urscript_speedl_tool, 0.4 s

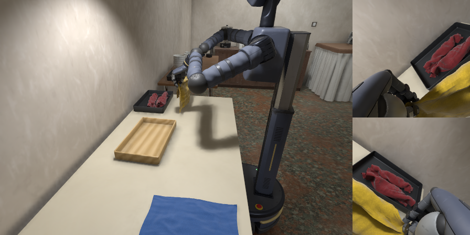R 77 391 1494, -3 100 1, -96 -3 27, 0, tips 16 37 123, 21 48 125, 3 46 125, -13 47 122, -27 49 109. L 12 391 1271, -3 100 1, 96 3 -27, 0, tips 15 -39 125, 23 -51 126, 4 -50 125, -13 -47 122, -28 -49 109. Base. Camera 1409, 0 44 90, 100 1 0

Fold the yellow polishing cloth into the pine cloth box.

speedl(in_tool([0.034, 0.044, -0.030, -0.02, -0.01, 0.02]), a=5) # right
rq_move(255) # right
set_thumb([0.000, 0.000, 0.000]) # right
set_index([0.000, 0.000, 0.000]) # right
set_middle([0.000, 0.000, 0.000]) # right
set_ring([0.000, 0.000, 0.000]) # right
set_little([0.000, 0.000, 0.000]) # right
speedl(in_tool([-0.033, -0.046, -0.029, 0.04, 0.01, 0.00]), a=5) # left
rq_move(255) # left
set_thumb([0.000, 0.000, 0.000]) # left
set_index([0.000, 0.000, 0.000]) # left
set_middle([0.000, 0.000, 0.000]) # left
set_ring([0.000, 0.000, 0.000]) # left
set_little([0.000, 0.000, 0.000]) # left
set_base([0.000, 0.000, 0.000])
